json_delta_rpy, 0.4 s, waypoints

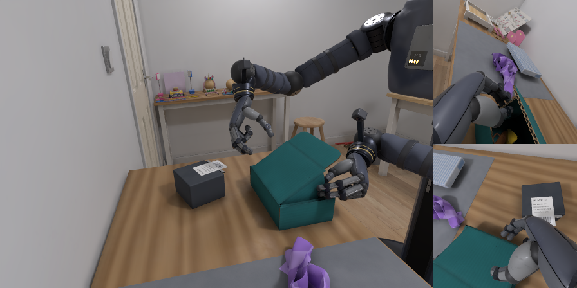R 598 -48 159, -44 61 -66, 86 7 -50, 60, tips 15 9 124, 24 84 125, 7 84 125, -10 40 66, -21 39 60. L 516 121 89, 94 -11 -33, -10 -99 6, 0, tips 16 -39 124, 24 -52 125, 7 -52 125, -10 -43 56, -22 -41 51. Base. Camera 858 549 413, -21 -91 -37, -97 25 -7

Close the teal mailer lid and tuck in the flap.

{"right": {"position": {"x": 11.1, "y": 36.7, "z": -39.4}, "rotation": {"roll": -0.3, "pitch": 5.4, "yaw": 9.8}, "thumb": {"thumb_x": 0.1, "thumb_y": -0.1, "thumb_z": 0.0}, "index": {"index_x": 0.0, "index_y": 0.2, "index_z": 0.0}, "middle": {"middle_x": 0.0, "middle_y": 0.1, "middle_z": 0.0}, "ring": {"ring_x": 0.0, "ring_y": 0.1, "ring_z": -0.2}, "little": {"little_x": -0.3, "little_y": 0.0, "little_z": 0.0}}, "left": {"position": {"x": 0.4, "y": -0.3, "z": -1.5}, "rotation": {"roll": 0.0, "pitch": 0.4, "yaw": -0.3}, "grip": 0.01, "thumb": {"thumb_x": -0.8, "thumb_y": -19.0, "thumb_z": -8.0}, "index": {"index_x": -2.4, "index_y": 7.6, "index_z": -2.9}, "middle": {"middle_x": -1.7, "middle_y": 12.8, "middle_z": -7.8}, "ring": {"ring_x": 0.0, "ring_y": 0.2, "ring_z": 0.3}, "little": {"little_x": 0.4, "little_y": 0.0, "little_z": 0.0}}}
